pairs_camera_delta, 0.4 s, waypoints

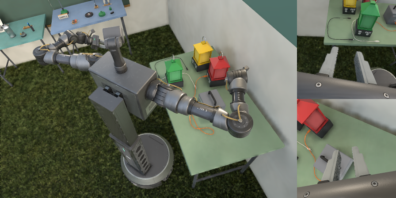R 538 -96 1193, 44 2 90, 81 42 -41, 23. L -329 -428 1553, 89 15 42, 10 85 -52, 33. Base. Camera 1374, -13 -59 -80

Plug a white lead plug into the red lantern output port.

R: position x=+1 y=-1 z=+1 rotation rx=-0.1 ry=+0.0 rz=+0.0 | L: position x=+0 y=-1 z=+1 rotation rx=-0.1 ry=+0.0 rz=+0.0 | base forward=+63 left=+1 turn_left=+0.6
